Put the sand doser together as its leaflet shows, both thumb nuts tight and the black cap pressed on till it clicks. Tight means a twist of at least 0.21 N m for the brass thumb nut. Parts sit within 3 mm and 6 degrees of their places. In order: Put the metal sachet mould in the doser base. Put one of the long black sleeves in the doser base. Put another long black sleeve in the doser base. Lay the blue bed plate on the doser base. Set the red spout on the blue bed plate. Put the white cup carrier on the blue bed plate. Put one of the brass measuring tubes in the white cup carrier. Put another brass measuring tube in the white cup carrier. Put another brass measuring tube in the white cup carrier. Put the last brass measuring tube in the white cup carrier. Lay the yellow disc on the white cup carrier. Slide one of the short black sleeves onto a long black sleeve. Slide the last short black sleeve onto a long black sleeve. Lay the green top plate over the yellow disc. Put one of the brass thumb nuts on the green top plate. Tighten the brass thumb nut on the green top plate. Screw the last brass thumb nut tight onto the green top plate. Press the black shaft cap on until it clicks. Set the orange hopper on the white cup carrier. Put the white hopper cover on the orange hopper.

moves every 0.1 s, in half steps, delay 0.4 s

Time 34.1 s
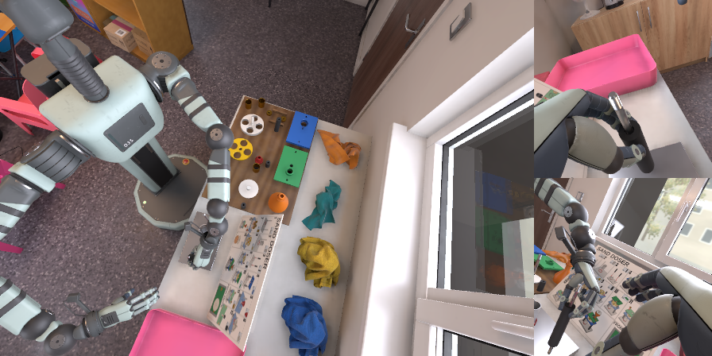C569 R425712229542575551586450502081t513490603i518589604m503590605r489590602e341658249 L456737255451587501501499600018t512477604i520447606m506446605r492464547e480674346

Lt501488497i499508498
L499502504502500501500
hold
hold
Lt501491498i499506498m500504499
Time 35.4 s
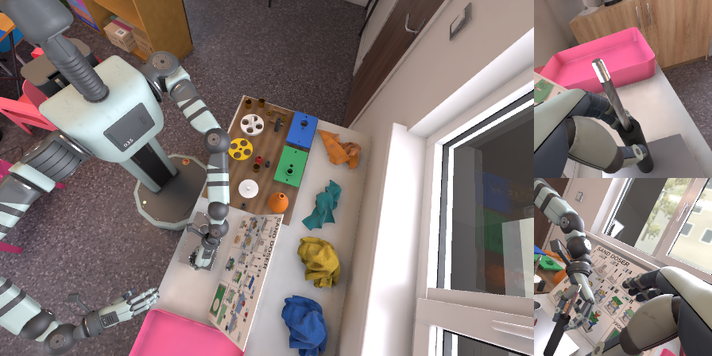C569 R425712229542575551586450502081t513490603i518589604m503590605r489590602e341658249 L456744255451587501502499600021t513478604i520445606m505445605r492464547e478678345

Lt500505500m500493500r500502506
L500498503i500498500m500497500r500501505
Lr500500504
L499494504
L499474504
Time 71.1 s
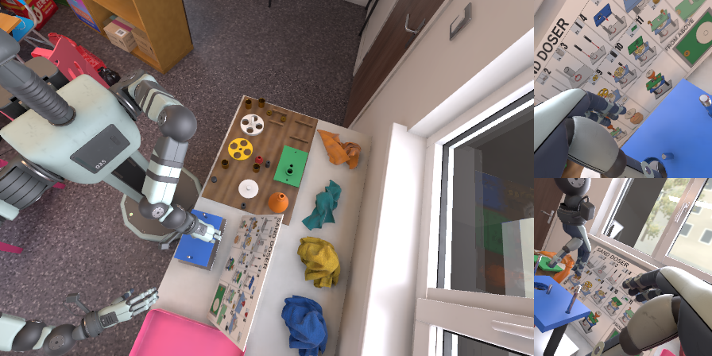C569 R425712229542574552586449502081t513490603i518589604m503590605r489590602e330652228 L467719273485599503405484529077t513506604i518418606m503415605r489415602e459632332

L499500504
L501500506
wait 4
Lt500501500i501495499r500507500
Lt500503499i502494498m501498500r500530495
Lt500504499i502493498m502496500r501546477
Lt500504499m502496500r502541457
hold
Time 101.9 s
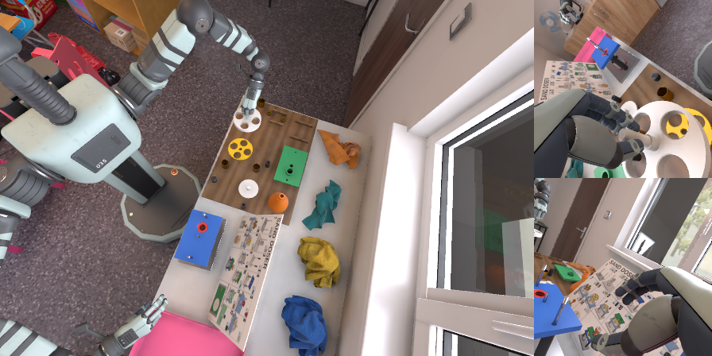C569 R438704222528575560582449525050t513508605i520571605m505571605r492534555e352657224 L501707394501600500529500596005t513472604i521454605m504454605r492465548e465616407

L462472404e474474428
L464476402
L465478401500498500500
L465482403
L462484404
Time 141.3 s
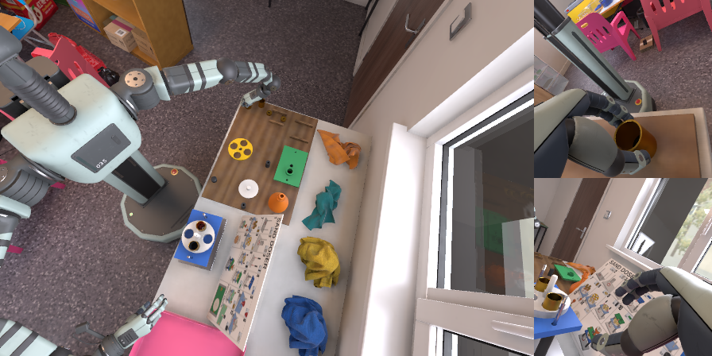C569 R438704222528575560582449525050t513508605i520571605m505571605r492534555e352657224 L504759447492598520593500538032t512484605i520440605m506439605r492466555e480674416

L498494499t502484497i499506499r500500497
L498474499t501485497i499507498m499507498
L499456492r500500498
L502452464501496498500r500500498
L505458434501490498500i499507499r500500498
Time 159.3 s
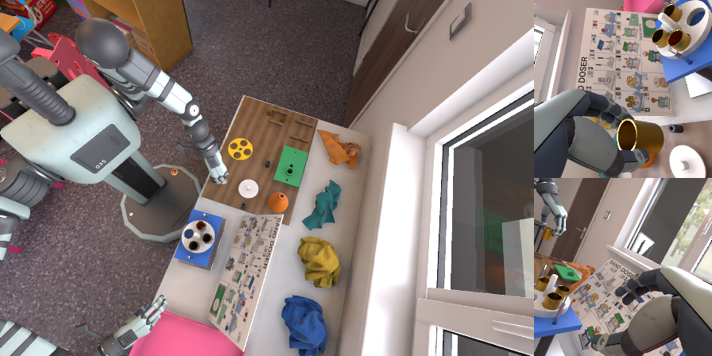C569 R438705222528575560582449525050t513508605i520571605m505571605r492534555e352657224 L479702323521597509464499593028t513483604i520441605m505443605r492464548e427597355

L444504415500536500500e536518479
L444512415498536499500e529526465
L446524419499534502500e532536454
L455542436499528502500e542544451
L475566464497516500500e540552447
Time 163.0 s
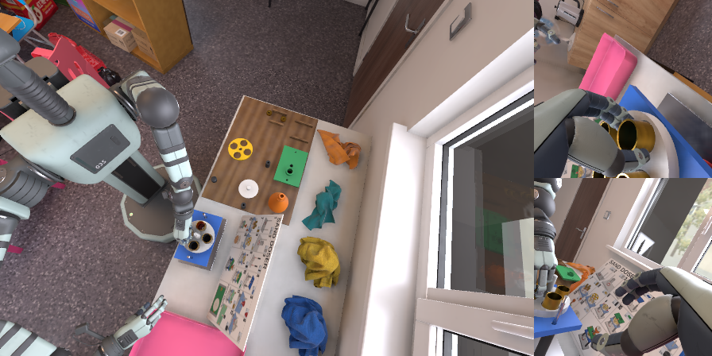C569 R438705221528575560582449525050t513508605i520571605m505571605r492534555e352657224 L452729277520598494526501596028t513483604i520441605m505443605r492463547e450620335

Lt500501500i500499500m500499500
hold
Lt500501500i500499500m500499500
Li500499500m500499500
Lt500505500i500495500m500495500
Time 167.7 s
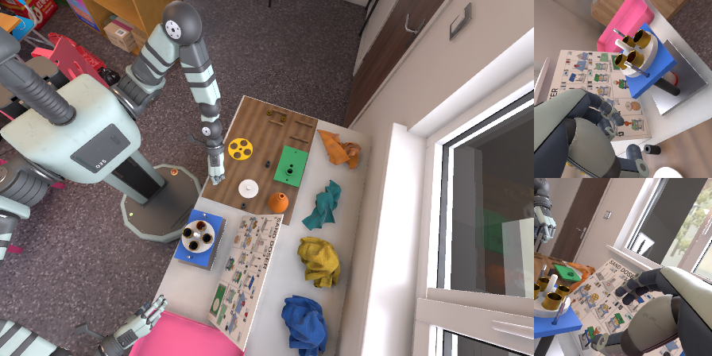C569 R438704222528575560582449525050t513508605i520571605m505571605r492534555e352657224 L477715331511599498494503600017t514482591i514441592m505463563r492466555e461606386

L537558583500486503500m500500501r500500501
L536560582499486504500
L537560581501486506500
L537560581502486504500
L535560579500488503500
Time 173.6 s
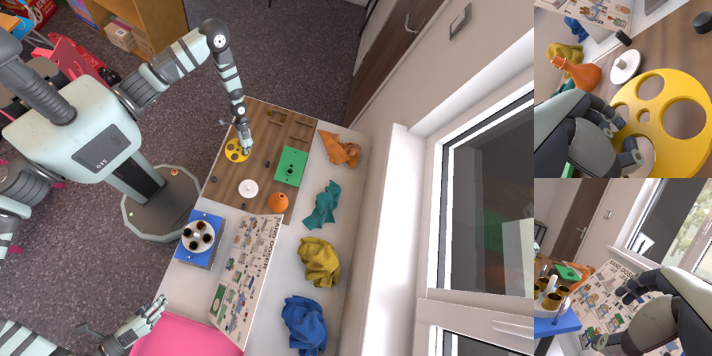C569 R438704222528575560582449525050t513508605i520571605m505571605r492534555e352658224 L499750375499600498461501592004t515473590i515450591m505463555r492466550e474641420

L473436427499496502500
L474436425499496502500
L472440421498496503500
L472444418r500499499
L470450417498498503500
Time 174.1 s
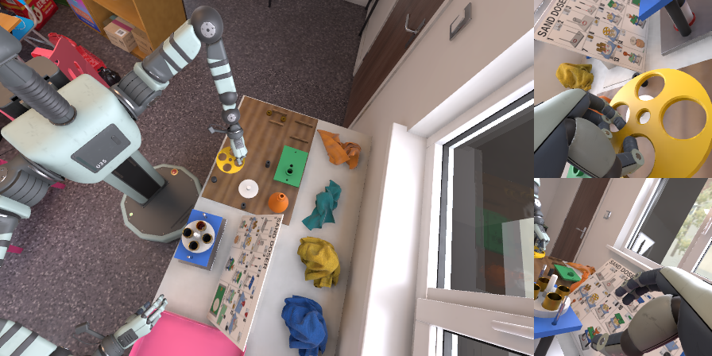C569 R438704222528575560582449525050t513508605i520571605m505571605r492534555e352657224 L492732354497600498458501591004t515473590i515450591m505463553r492466548e471625410

L470458414498496503500
L466464409498496503500
L466470406498496503500
L467478407498496503500
L466484406496496502500
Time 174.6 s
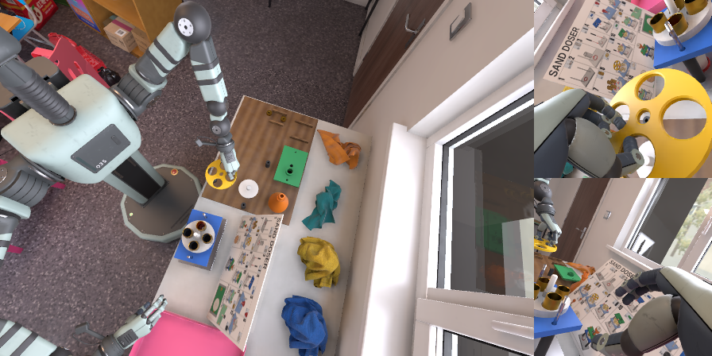C569 R438704222528575560582449525050t513508605i520571605m505571605r492534555e352657224 L484717331495600497455501589004t515473590i515450591m505462553r492465547e465611394

L466488406496496502500
L466492406498494503500
L466494406
L466496409498496503500
L473510427498496503500
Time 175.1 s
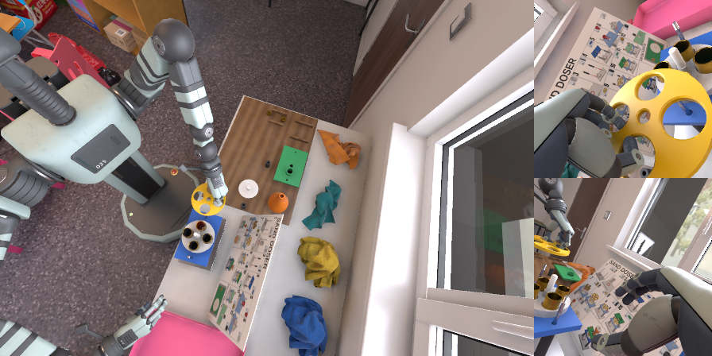C569 R438705222528575560582449525050t513508605i520571605m505571605r492534555e352657224 L476711305493600495452501588004t515473590i515450591m505462553r492465547e458606370

L478526446
L488534473
L496534495
L500520503
hold
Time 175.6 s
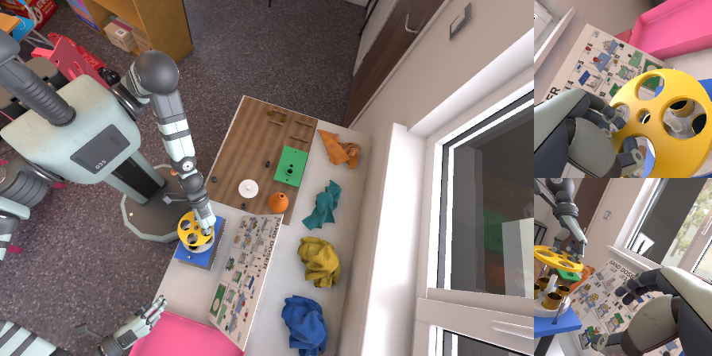C569 R437705221528575560582449525050t513508605i520571605m505571605r492534555e352657224 L467712281490599494448500586004t515473590i515450591m505462553r492465547e451609350

hold
L499498504500498500500
hold
hold
hold
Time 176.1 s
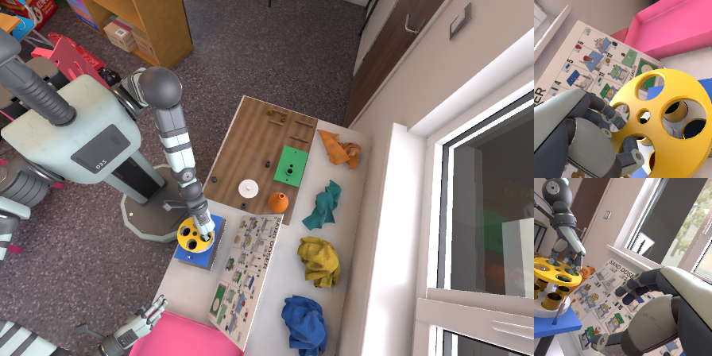C569 R438704222528575560582449525050t513508605i520571605m505571605r492534555e352657224 L467718278490599494448500586004t515473590i515450591m505462553r492465547e452614344

L500498503
L502498504
hold
L501500506
hold
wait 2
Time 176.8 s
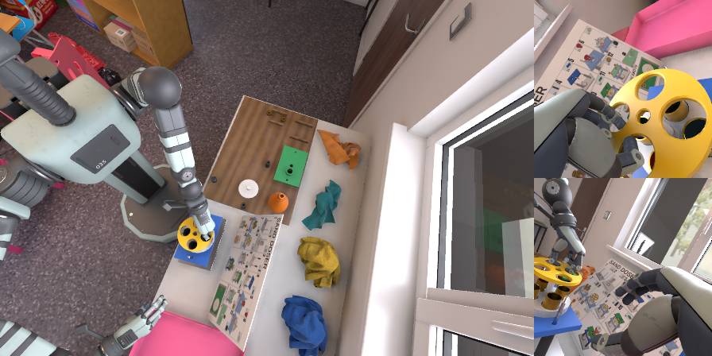C569 R438705222528575560582449525050t513508605i520571605m505571605r492534555e352657224 L467717278491599494448500585004t515473590i515450591m505462553r492465547e452613344

L497500500497502500500
L497500500496504502500
L497502500496504502500
L497502500494504501500
hold
hold
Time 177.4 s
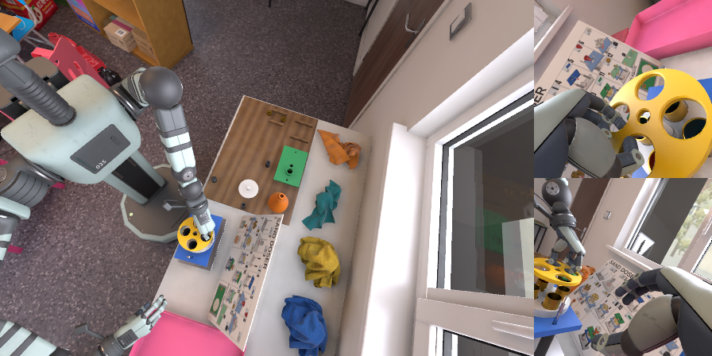C569 R438705222528575560582449525050t513508605i520571605m505571605r492534555e352657224 L467718278490599493449501586004t515473590i515450591m505462553r492465547e452614344

hold
hold
L498504503500498500500
L498508503
L498510503
L500510503
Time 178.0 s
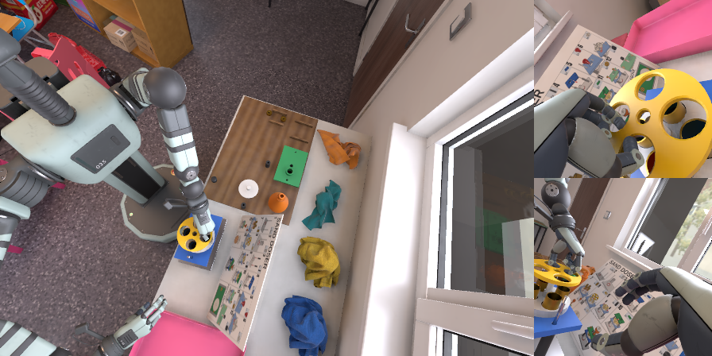C569 R438705222528575560582449525050t513508605i520571605m505571605r492534555e352657224 L466718278489599490450503587004t515473590i515450591m505462553r492465547e454615344

L500514503
L499518504
L498522503t499494498i501506497r500499500
L499522502
L499520502
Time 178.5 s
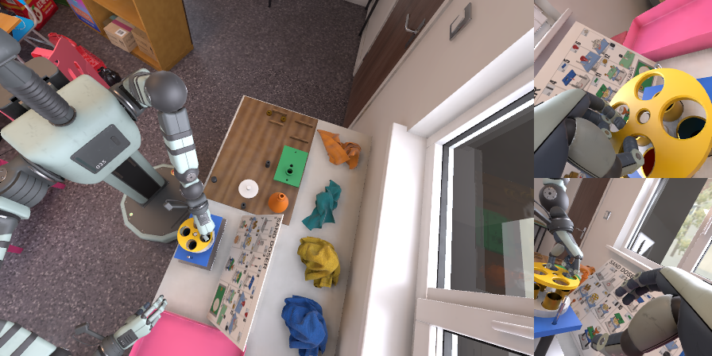C569 R438705222528575560582449525050t513508605i520571605m505571605r492534555e352657224 L466721278489599491450503586004t515473590i515450591m505462553r492465547e454616343

L499518504
L499510504
hold
hold
hold
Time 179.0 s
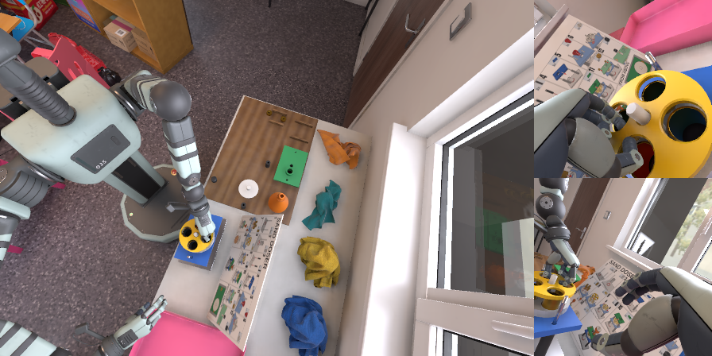C569 R438705222528575560582449525050t513508605i520571605m505571605r492534555e352657224 L466727278489599491450503586004t514473590i515450591m505462553r492464547e456620340

hold
L498500503
hold
hold
Lt501497499i501503498
Lt500501500i500501500
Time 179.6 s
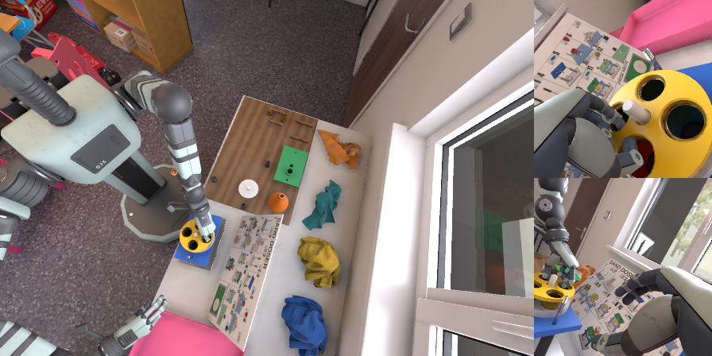C569 R438705222528575560582449525050t513508605i520571605m505571605r492534555e352657224 L466728278489599491450503586004t514473590i515450591m505462553r492464547e457621339

Li500499500
Lt500501500
Lt500501500i500499500
Lt500502500i500499500
Lt499506500i499495499
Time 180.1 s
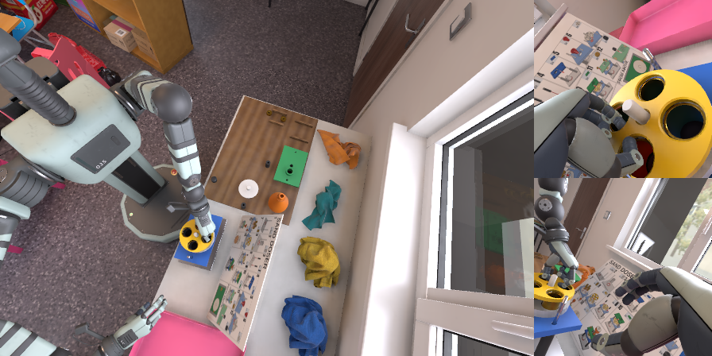C569 R438705222528575560582449525050t513508605i520571605m505571605r492534555e352657224 L466728278489599491450503586005t514473590i515449591m505462553r492464547e457621339

Lt499507501i499493500m500501504r500501504
Lt500505501m500501506r500503505
Lt501501500i500498500m500501506r500502506
L500490503t501499500m500500505r500501504
L500474503i500501500m500500504r500500503
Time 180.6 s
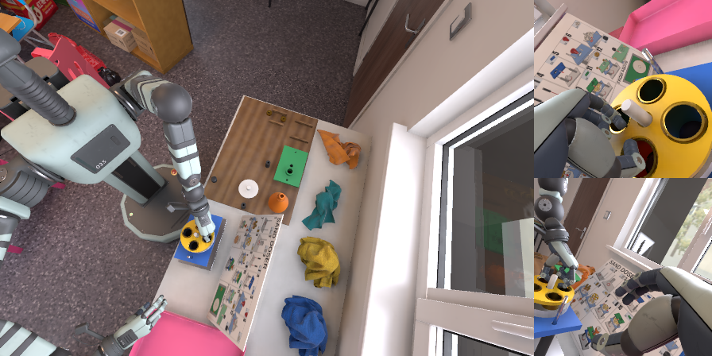C569 R438705222528575560582449525050t513508605i520571605m505571605r492534555e352657224 L466728278489599491450503586011t514477590i515446591m505463553r492464547e457621339

L500458503r500500502
L500446503
L499450502r500500501
L500460503
L500474503
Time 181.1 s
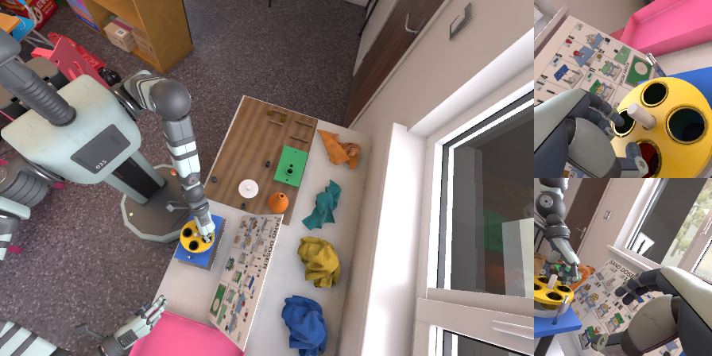C569 R438705222528575560582449525050t513508605i520571605m505571605r492534555e352657224 L466725278489599491450503586014t514479591i514442591m505464562r492466554e456620340

L500488503
hold
hold
hold
Lt500500501i500499502m500500501
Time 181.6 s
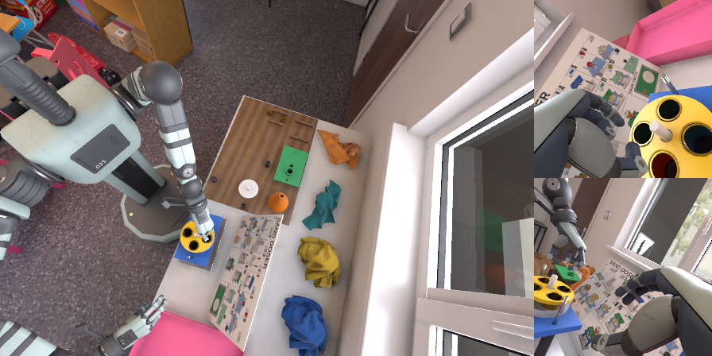C569 R438704222528575560582449525050t513508605i520571605m505571605r492534555e352657224 L466714278489599490450503586013t514479591i514442591m505464562r492466555e452612346

Lt500505507i500492509m499499510
Lt500516513i501481514m499491527
Lt501524512i504474510m499467539
Lt500526505i504480504m501450531
Lt498517500i502488499m501462516
Li503495499m501477502
Lm500489500
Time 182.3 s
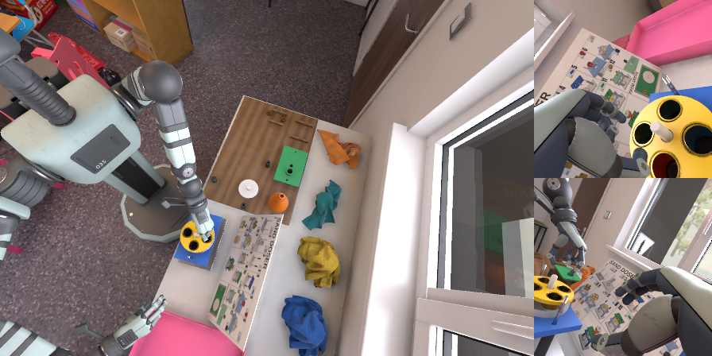C569 R438705222528575560582449525050t513508605i520571605m505571605r492534555e352657224 L466714278489599490450503586032t514489601i514428604m504461581r492466555e452612346

hold
Lm500497500
hold
hold
hold
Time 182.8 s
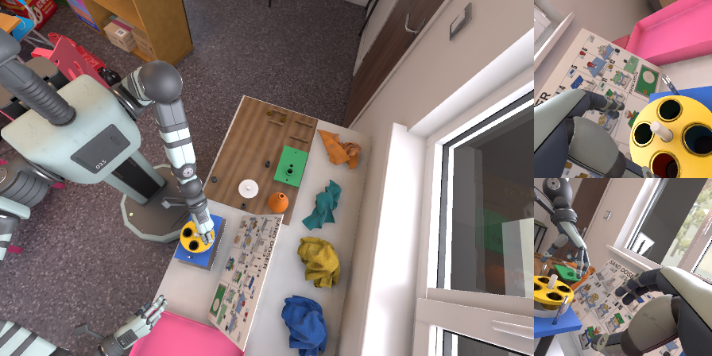C569 R438705222528575560582449525050t513508605i520571605m505571605r492534555e352657224 L466714278489599490450503586081t513510603i519412605m505412606r492466555e452612346

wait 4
L512490514501496498500t500492502i500503501m500503500
L528482529502492497500t500488502i500507501m500506500
L548490546502486497500t500486501i500509501m500509500
L565508564505480496500t500488500i500509500m500510500
L573524570506478495500t500491500m500511500
L572538567506478495500t500491500m500511500
L566556562506480495500i500503499m500511500
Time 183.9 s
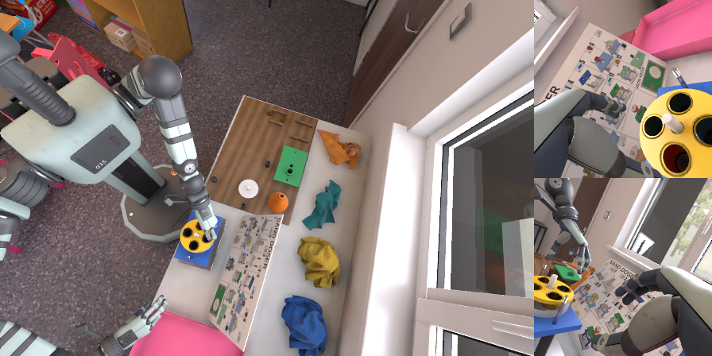C569 R438705222528575560582449525050t513508605i520571605m505571605r492534555e352657224 L470712282491599491446503584073t513502605i520418606m505415605r492466555e452610348

L558568556505482494500t500494500i500507500m500507500
L553576553505484494500i500510500m500505500
L550578550504484495500t500501500i500501500m500501500
L545576547504486495500t500492499i500501500m500506499r500500499
L538570539502488497500t500500499i500502500m500502500r499500500
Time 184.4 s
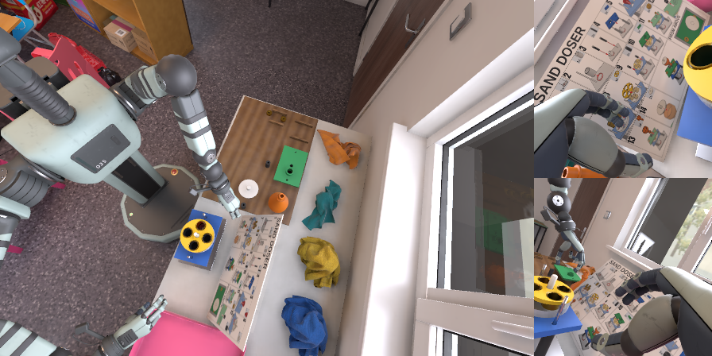C569 R438705222528575560582449525050t513508605i520571605m505571605r492534555e352657224 L489723300497600496430501572046t513488605i520426606m505431605r492466555e460614353

L522556524501492498500t500499500r500500501
L508542513i500504499r500500501
L501522506t500501500i500503499
L499506502
hold
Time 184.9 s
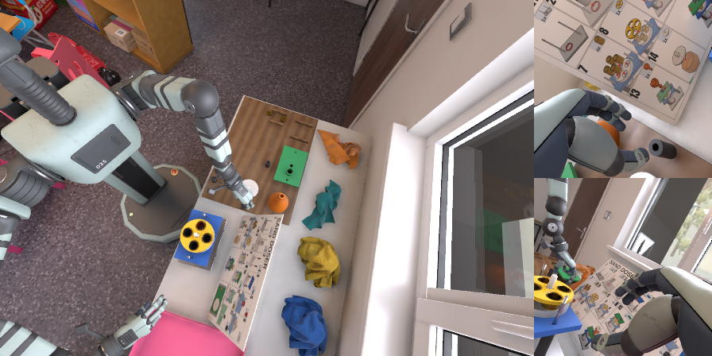C569 R438705222528575560582449525050t513508605i520571605m505571605r492534555e352657224 L502743311500600499422501562036t513483604i520433606m505437605r491466555e471629350

hold
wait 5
L500514500
L500532500502500501500
L499536502
L499532502
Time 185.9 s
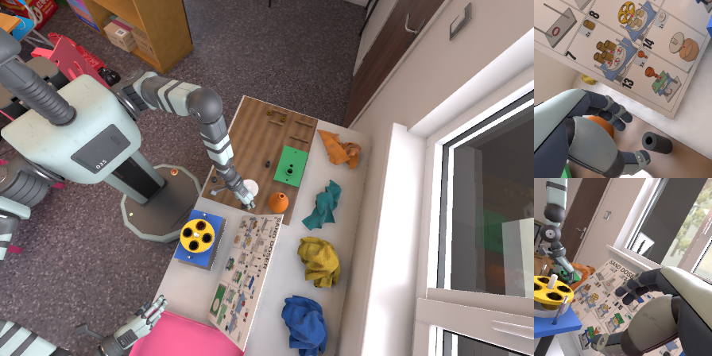C569 R438705222528575560582449525050t513508605i520571605m505571605r492534555e352657224 L502748312501600499421501562036t512485604i520436605m505436605r492466556e474634349

L498528503
L498522503
L498512503
hold
L500500503
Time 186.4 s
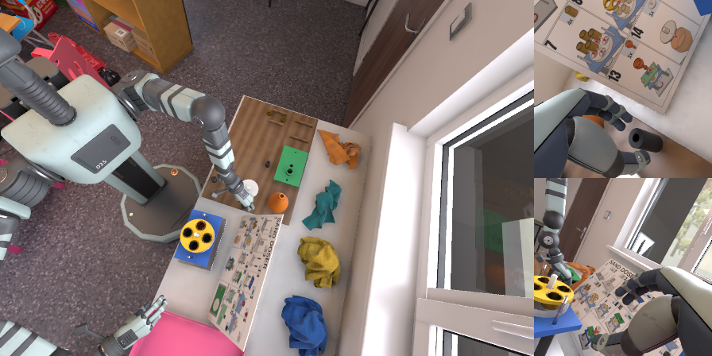C569 R438705222528575560582449525050t513508605i520571605m505571605r492534555e352657224 L502755311500600500421500562036t512485604i520436605m505436605r492466556e475641346

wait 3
Lt500497500i500503500m500504500
Lt500495500i500504500m500505500
Li500504500m500505499
Lt500496500i500504500m500505500
Lt500497500i500504500m500505500
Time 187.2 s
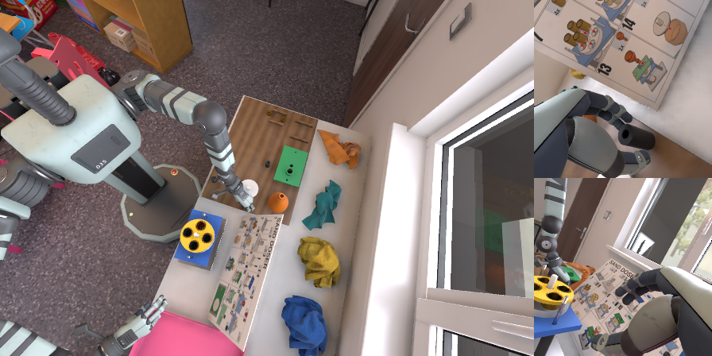C569 R438705222528575560582449525050t513508605i520571605m505571605r492534555e352657224 L502758312500600500421500562036t512485604i520436605m505436605r492466556e476644346

Lt500497500i500504500m500504500
Lt500496500i500504500m500505500
Lt500496500i500504500m500505500
Lt500496500i500504500m500505500
Lt500499500i500499500m500501500
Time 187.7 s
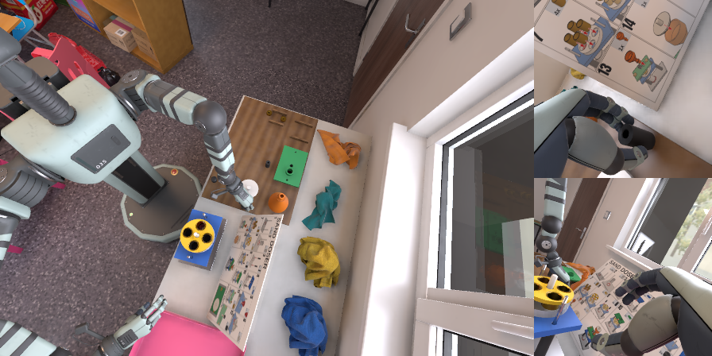C569 R438705222528575560582449525050t513508605i520571605m505571605r492534555e352657224 L502758312500600500421500562024t513479604i520442605m505444605r492466556e476644346

Lt500494498i500501499m500502498r500500499
Lt501488497i500504499m500504498r500500497
Lt501486496i499506498m500506497
Lm500507497
Lt501487496i499508498m500508497r500500498e512506517
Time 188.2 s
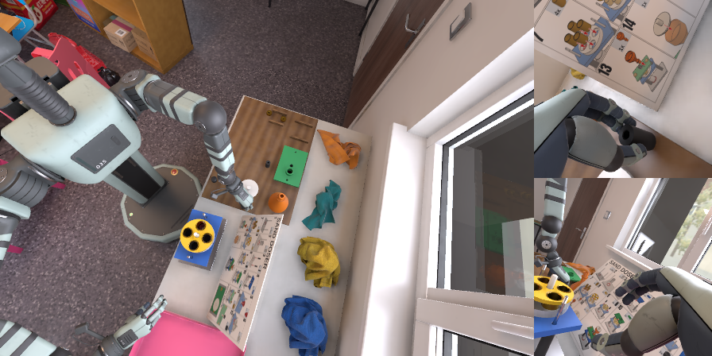C569 R438705222528575560582449525050t513508605i520571605m505571605r492534555e352657224 L502758312500600500421500562018t513477605i520446605m505448606r492466556e476644346

Li499507498r500500498e525512536
Lr500500498e533518553
Lr500500498e532524554
Le529528555
L500498503m500507497r500500498e526530555
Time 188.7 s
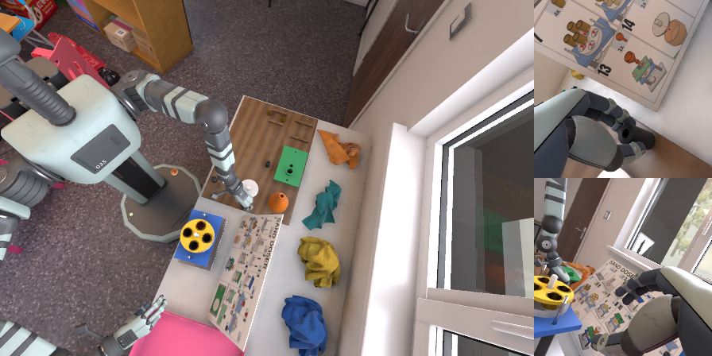C569 R438705221528575560582449525050t513508605i520571605m505571605r492534555e352657224 L502758311500600500421500562015t513475604i520446605m505449605r492466552e477644347

L500498503500498500500e523534552
L500488503e516524545
L500466503r500499498
L492444494
L480428480
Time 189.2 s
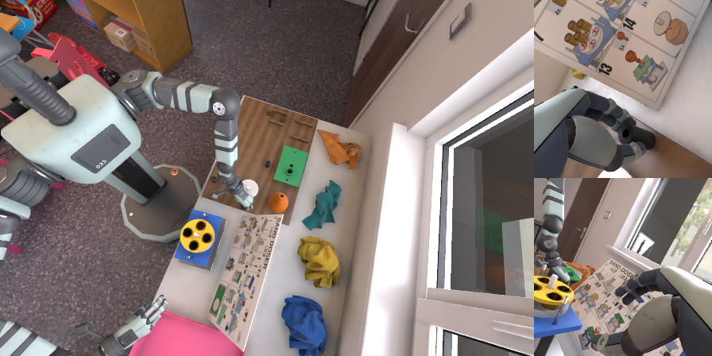C569 R438704222528575560582449525050t513508605i520571605m505571605r492534555e352657224 L502758311500600500421500562015t513475604i520446605m505449605r492466549e485650362

L470420467500498500500
L463418457500496500500r500499499
L461418453
L458420453500496500500
L458420453
